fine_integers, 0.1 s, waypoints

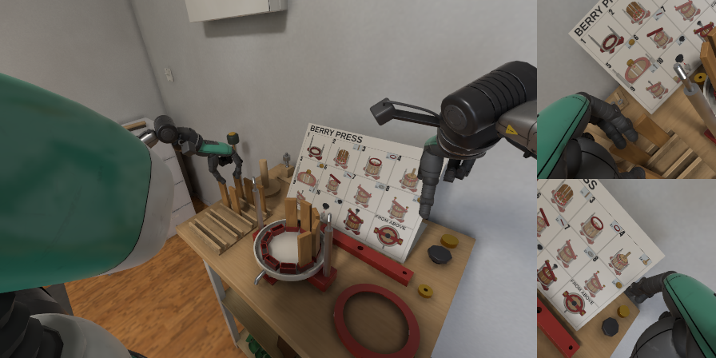R 559 -262 293, 0 0 -100, 100 -1 0, 96, tips 15 -12 123, 23 106 124, 6 106 125, -10 40 66, -21 39 60. L 587 222 200, 9 -6 -99, -86 50 -11, 27, tips 15 -26 124, 24 -68 125, 6 -68 125, -10 -40 66, -21 -39 59. Base. Camera 119 -205 580, 71 44 -54, 47 -88 -10
55881,-26209,29270,-22290,-22112,-42,9600,1503,-1229,12298,2324,10553,12429,590,10632,12533,-956,4026,6635,-2101,3903,5963,58656,22224,19983,-15340,26823,-1507,2700,1500,-2571,12408,2421,-6764,12528,614,-6778,12477,-985,-4010,6586,-2106,-3896,5941,0,0,0

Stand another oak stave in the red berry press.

55886,-26159,29330,-22208,-22214,2,9600,1492,-1200,12307,2311,10564,12424,595,10632,12533,-960,4044,6630,-2040,3780,6054,61800,24763,17799,-17898,25083,-1305,2695,1503,-2580,12409,2438,-6814,12527,668,-6822,12489,-989,-4013,6535,-2075,-3900,5945,-4,-5,4
